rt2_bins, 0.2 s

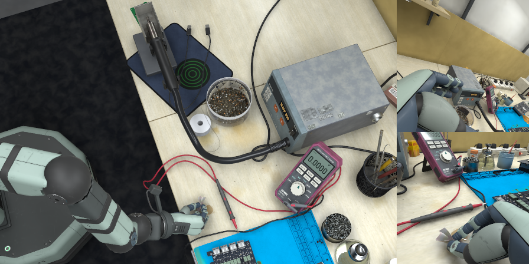R 554 -408 12, 50 51 -70, 71 -70 0, 0, tips 13 32 104, 14 44 105, 6 36 59, -8 34 53. L 543 104 382, -7 -97 -23, -99 4 14, 81, tips 13 10 103, 18 -89 104, 3 -89 105, -11 -90 102. Camera 461 -757 1355, 11 37 -92, 94 -33 -3

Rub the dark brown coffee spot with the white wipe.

0 128 128 128 128 128 128 254 128 128 128 128 128 128 128 128 128 128 128 128 128 128 128 128 128 128 0 128 128 128 128 128 128 128 128 128 128 128 128
